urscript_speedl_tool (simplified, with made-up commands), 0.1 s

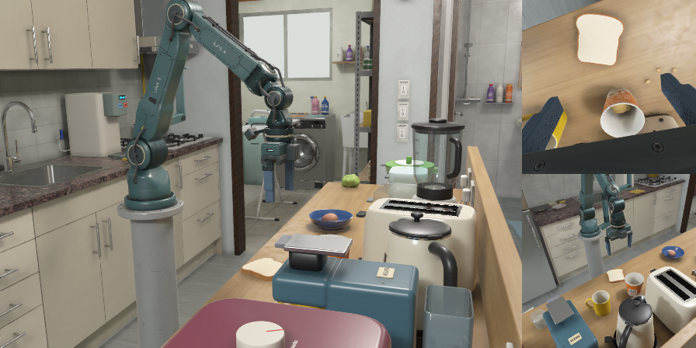R 39 282 1174, 0 100 0, 41 0 91, 110. Camera 483, 0 20 98, 100 2 0

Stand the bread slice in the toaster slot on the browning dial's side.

speedl(in_tool([0.076, -0.011, 0.203, 0.02, 0.03, 0.51]), a=5)
rq_move(0)
